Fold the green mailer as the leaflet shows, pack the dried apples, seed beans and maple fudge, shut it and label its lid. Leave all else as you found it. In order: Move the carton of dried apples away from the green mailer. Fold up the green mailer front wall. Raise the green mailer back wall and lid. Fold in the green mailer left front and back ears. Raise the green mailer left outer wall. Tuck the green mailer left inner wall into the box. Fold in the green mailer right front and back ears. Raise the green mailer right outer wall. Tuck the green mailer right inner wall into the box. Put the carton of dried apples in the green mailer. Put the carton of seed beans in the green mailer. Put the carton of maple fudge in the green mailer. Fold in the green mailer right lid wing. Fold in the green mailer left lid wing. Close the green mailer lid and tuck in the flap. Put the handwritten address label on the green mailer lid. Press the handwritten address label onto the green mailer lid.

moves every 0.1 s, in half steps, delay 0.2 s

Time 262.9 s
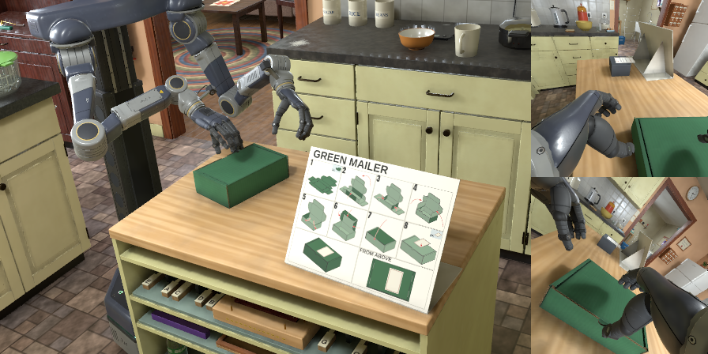C528 R453696672526593476569464437086t515495624i521597625m504595625r488599621l472599605e360673653 L497695686466577446416501554069t515495625i521411625m504411625r487411622l472410609e452701779

R479476491
R494494497
hold
hold
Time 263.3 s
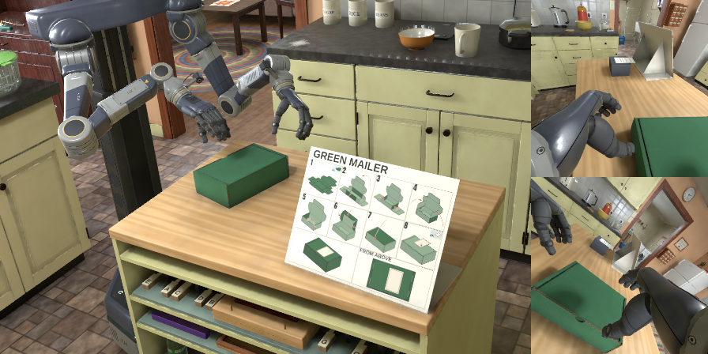C528 R445686668526593476569464437088t515495624i521598625m504598625r488599621l472599605e355670650 L497694686466577446416501554069t515495625i521411625m504411625r487411622l472410609e452701779

hold
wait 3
Li500499501
Lt500504500i499496501m500512497r500505499l501500500
Lt500510500i497490500m500530484r500524492l502516502
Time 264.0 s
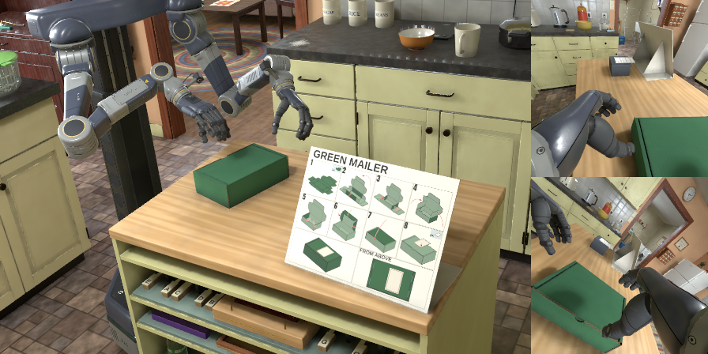C528 R446686668526593476569464437088t515495624i521598625m504598625r488599621l472599605e355670650 L497695686466577446416501554069t515495625i521411625m504411625r487411622l472410609e452701779

Lt500514499i495486499m501539466r502545471l506542491
Lt500513498i496488498m502530457r503541456l506551466
Lm502515467r502522456l503531453
Lr501505477l501509465
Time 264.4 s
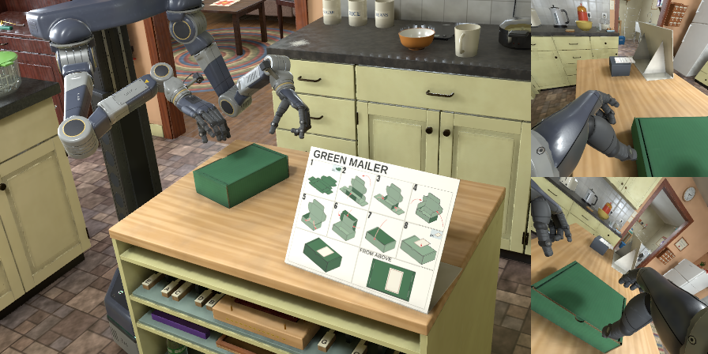C528 R446686668526593476569464437088t515495624i521598625m504598625r488599621l472599605e355670650 L497695686466577446416501554069t515507624i517398625m505448600r488448603l477442606e452701779

Lm500501494l500497484
Lr500500498
Lr500500498l500499497
Lr500500498
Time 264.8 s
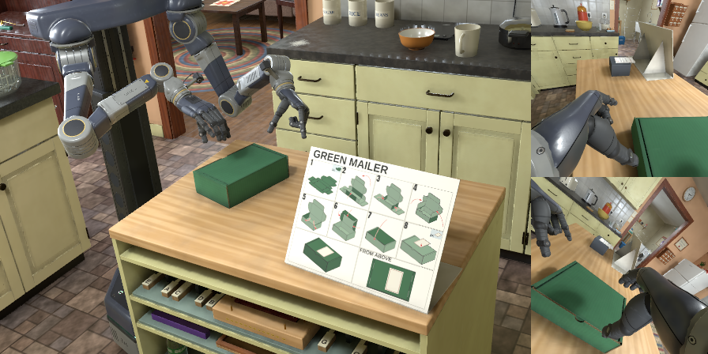C528 R446686668526593476569464437088t515495624i521598625m504598625r488599621l472599605e355670650 L497695686466577446416501554072t515512623i515394624m506456574r490460570l479461562e452701779

Lr500500498l500500498
R490498496500498500500 L497494503499496507500t500489502i499505502r500500498
R461498477501490501500 L494480506495484526500t500483502i499512502
R433498458503484506500 L492468509491476541500t500484501i500511501
R420498451504484507500e374488498 L490464510488472547500t500489500i500512500
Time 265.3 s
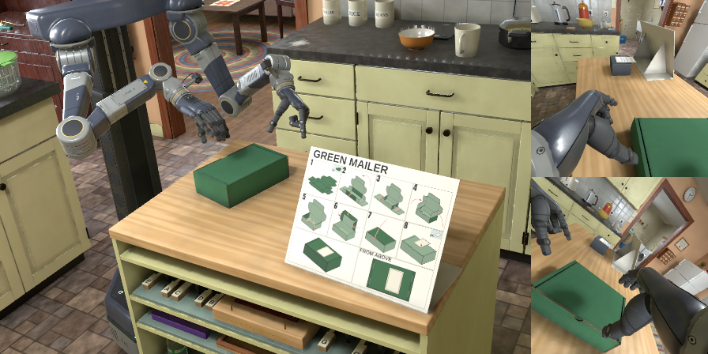C528 R444686667526594476570465438088t515495624i521598625m504598625r488599621l472599605e354670649 L497694687464575444414497552065t515507624i515397625m506456574r490460567l478461560e452701779

R421498452506484506500e371478507 L490466510490470548500t500489500i500511500
R423498454504484507500 L495470511491470550500t500486500i500512500
R423498454504482507500 L496474513491470550500t500486500i500512500
R424500452504482507500 L497478514491472550500t500490500i500511500
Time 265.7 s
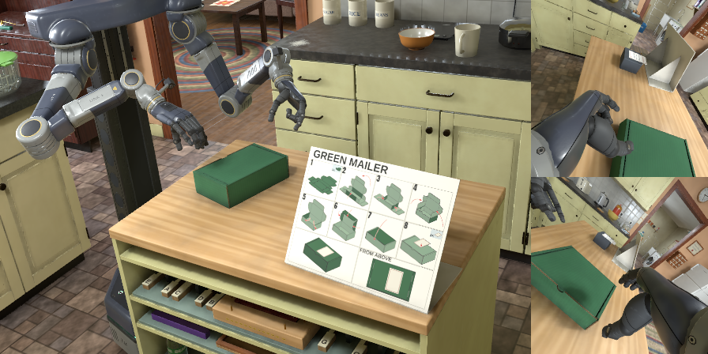C528 R427686656524595483579470446088t515495624i521598625m504598625r488599621l472599605e327668649 L495686688455555430411469533040t515490625i515414626m506456574r490460567l478461560e453701777

R423500451504484507500 L497480514491472550500t500492500i500512500
R423500451504484507500e412450543 L499484516493470548500t500492500i500512500
R434498459504486507500e430454535 L500490517494470550500t501494498i501508498r500499499l501500499
R463498478e465476519 L500496517494472550500t500500499i500502500l501500500
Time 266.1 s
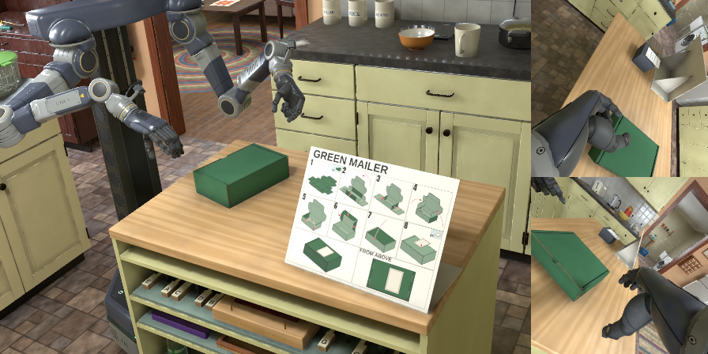C528 R408686644521597489587477457088t515495624i521598625m504598625r488599621l472599605e298658660 L495680690457530415425436516017t515475625i515430626m506456574r490460567l478461560e452701775

Re494492503 L500500517494472550500t501495499i501507499r500500499
L502506518495470551500t502478493i503522493m500500498r500500498l500500498
R501498501500500500500 L500510520497470550500t500502501i499500500m500500499r500500499l500501500
R499498501 L499514521497472550500t499505502i498493502m500500501r500500501
